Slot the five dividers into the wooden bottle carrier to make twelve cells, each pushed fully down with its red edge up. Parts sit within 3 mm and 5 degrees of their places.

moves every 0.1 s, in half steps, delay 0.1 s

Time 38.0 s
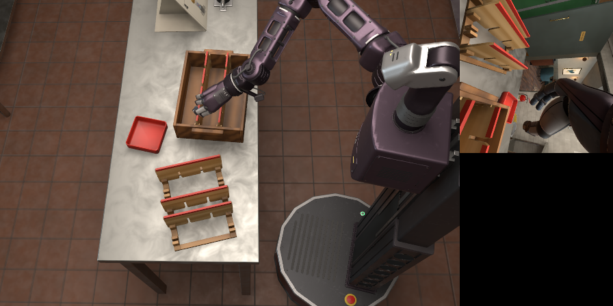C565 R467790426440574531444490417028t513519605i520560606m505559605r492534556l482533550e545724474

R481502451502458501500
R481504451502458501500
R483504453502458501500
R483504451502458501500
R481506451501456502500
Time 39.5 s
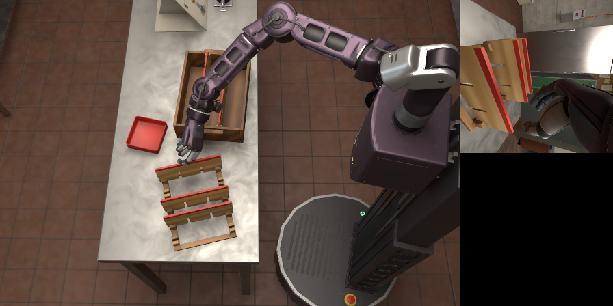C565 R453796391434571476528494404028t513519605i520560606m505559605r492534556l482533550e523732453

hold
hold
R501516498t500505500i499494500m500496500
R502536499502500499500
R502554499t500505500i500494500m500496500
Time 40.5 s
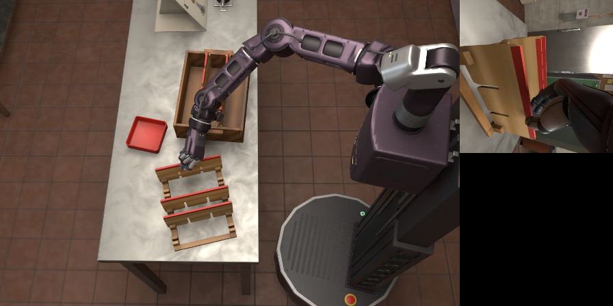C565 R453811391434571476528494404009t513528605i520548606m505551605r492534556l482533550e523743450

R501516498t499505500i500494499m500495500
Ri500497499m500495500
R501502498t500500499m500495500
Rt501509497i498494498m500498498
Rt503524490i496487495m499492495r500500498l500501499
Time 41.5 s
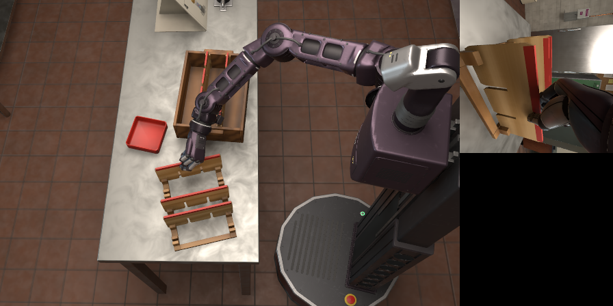C565 R453814391434571477528494404000t512533604i520544606m505544604r492534553l483533547e523747448

R501466498r500500498l500500498
R502434499
R504404499t506536477r500500498l500500498
R511386503
R520378507
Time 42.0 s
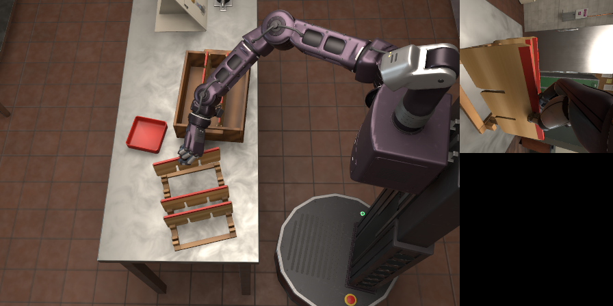C565 R453801391433571477528495404000t512533604i521543606m505545605r492534550l482533545e523738452

R533398531i493479488r500501498l500501499
R544428563500502500500
R544464594498510499500
R534488611498520499500
R523500618498528499500
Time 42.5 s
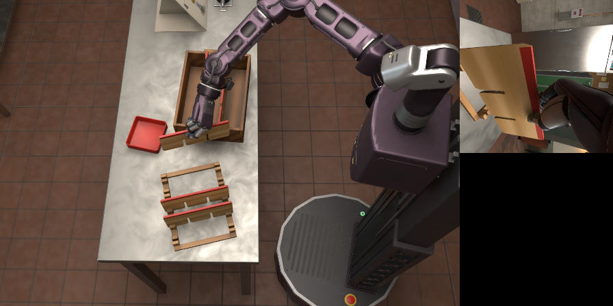C565 R461783405433571479524494403000t512533604i520543606m505545605r492535548l482534543e532721464

R517504620500532500500t507536477r499501499l500501499
R518506615500530500500
R524508612500526500500
R524512597499518498500
R520516573500510500500
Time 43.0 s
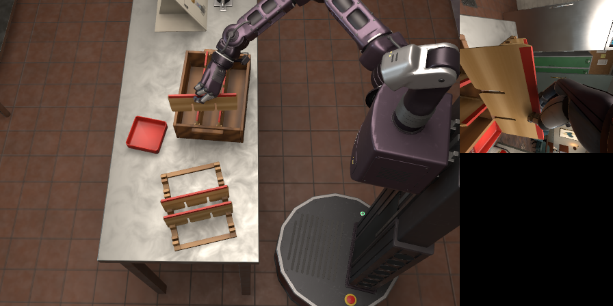C565 R466784433430571494501493400000t512533604i520543606m505545605r491535547l482535542e549722476

R514516544500504500500
hold
R503502503
hold
hold
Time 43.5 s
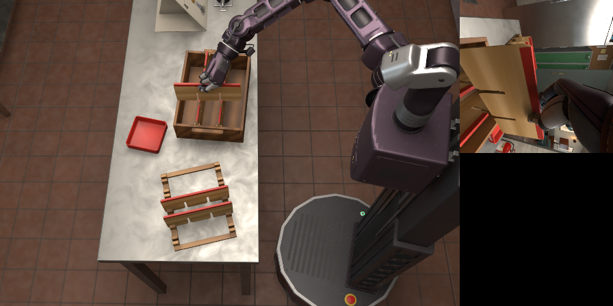C565 R468787442430571496498492400000t512533604i520543606m505545605r491535547l482535542e554725480

R501500496498504499500
R501504496493508498500
R500506494491512498500
R501506496493510498500
R503510495496506499500
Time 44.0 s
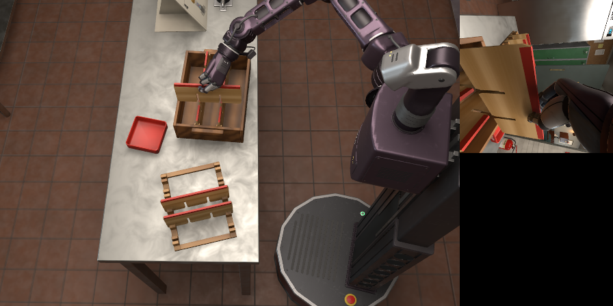C565 R468788441430572497492488401000t512533604i520543606m505545605r491535547l482535542e555726480

R503520495
R501528498
R501532498t508536477i493478488r500501500
R501536498
R501538496
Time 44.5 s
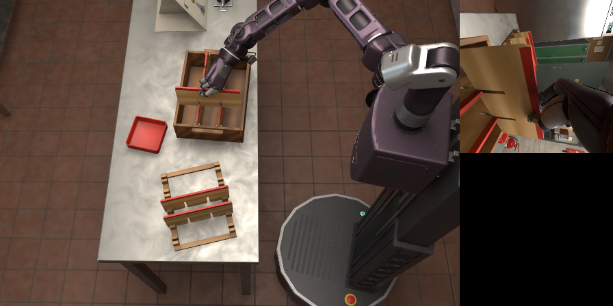C565 R468794441431572497491487401000t512533604i520543606m505545605r491536547l482535542e554730480

R501536498
R501534498
R501528498
R501524498
R501514498
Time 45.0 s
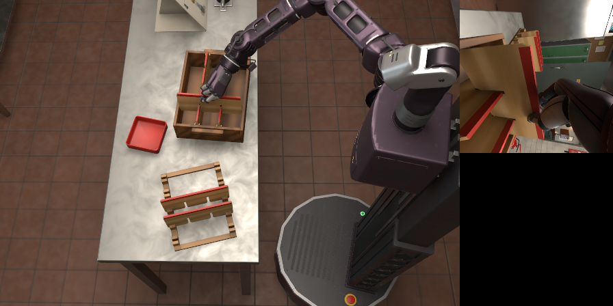C565 R468802441431572497491487401000t512533604i520543606m505545605r491536547l482535542e553737479

hold
hold
hold
R501508498
R501518498502502499500
R503530497
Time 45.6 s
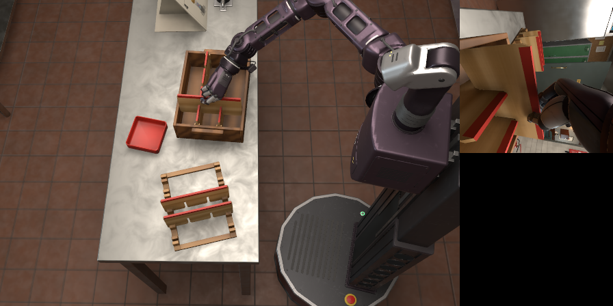C565 R468804441430572497491487401000t512533604i520543606m505545605r491536547l482535542e553738478

R503536497502500499500
R501536498
R501532498
R501526498
R501520498
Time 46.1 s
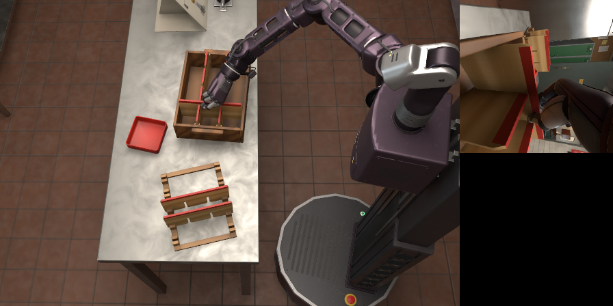C565 R468812441431572498490488401000t512533604i520543606m505545605r491536547l482535542e552744477

R501510498
hold
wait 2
R501500498t505520492i496488495m499490495
Rt501500500i500499500m500499500
R501498498t500498500i501502500m500502500
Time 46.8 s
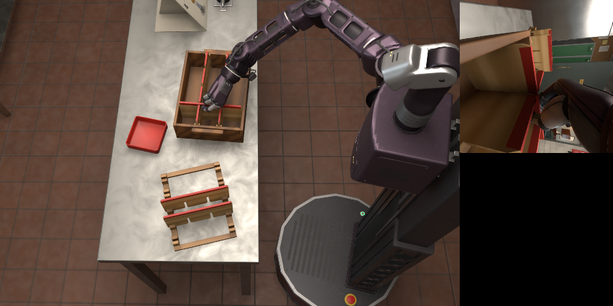C565 R468814441431572498490488401000t512532604i519544606m506545605r491536547l482535542e552746476

R499494498t500497500i502506501m500504500
R499472498t501491499i501514500m500511499r500500501l500499501
R500446494t501486499i500518498m500513500r500500503l501497503
R500416484t501490500i499510498r500499504l500499504
R497402466500498500500i499506499r500498506l500499503
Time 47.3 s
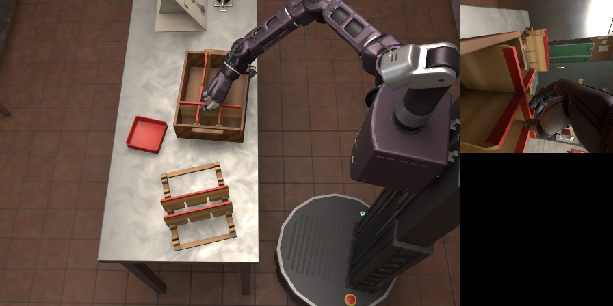C565 R468808441431572498490488401024t512520604i521557606m506557605r491536549l482533544e552743477

R492408438502492499500t500500501l500500504
R489428412502486501500t500501500
R488454392502482501500r500500502l501500503
R486474384503480503500
R485486380503480503500
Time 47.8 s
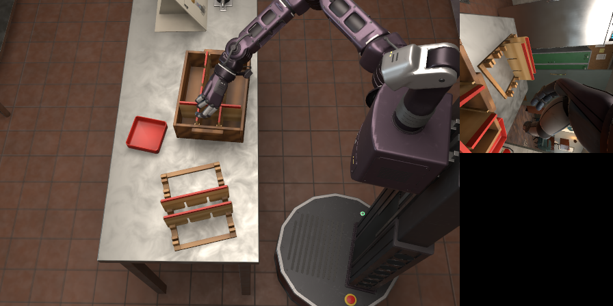C565 R466791423431572493499489401028t512519604i520560605m506560605r491534555l482533549e547728476

R484492378503480503500
R486498377503480503500
R487502379503480503500
R487508379503480503500
R485514382503480503500
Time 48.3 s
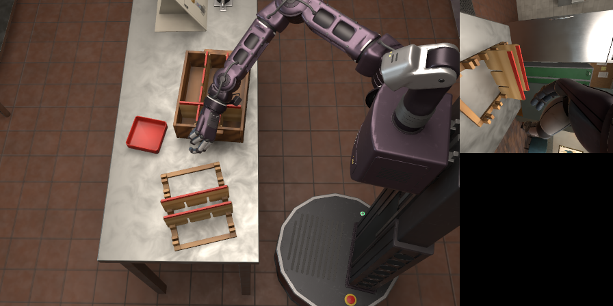C565 R462790394431570483516492402028t512519604i520560605m506560605r491534555l482533550e532726463

R486520384503482503500
R489524389503484503500
R490520409501490502500
R495518433501494502500
R497510464
